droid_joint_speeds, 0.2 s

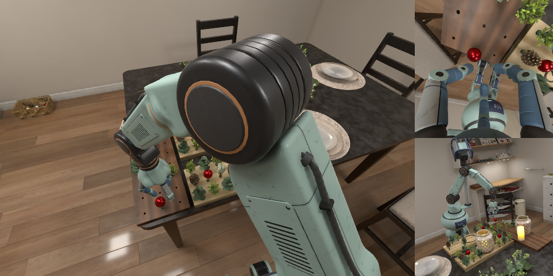R joints -32 26 104 -7 50 131, 370 236 146, -11 -8 -99, -7 -99 9, 44, tips 0 -30 146, 26 15 146, -26 16 146. Torso joints 250. Base. Head -18 48. Camera 49 186 736, 64 -21 -74, -31 -95 0

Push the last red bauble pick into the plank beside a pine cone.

[-0.12, 0.08, 0.00, 0.02, -0.26, 0.10, 0.68, 0.000, -0.012, 0.006, 0.009, 0.003, 0.006, -0.005, 0.003, 0.006, 0.000, 0.000, 0.000, 0.00, 0.00, 0.00]
